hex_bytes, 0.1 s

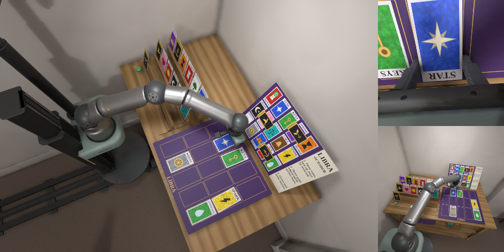R 219 1034 359, 6 100 3, -40 0 92, 67. Camera 1860, 0 92 38, 100 0 0

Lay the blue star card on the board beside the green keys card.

8008008008008008004F4
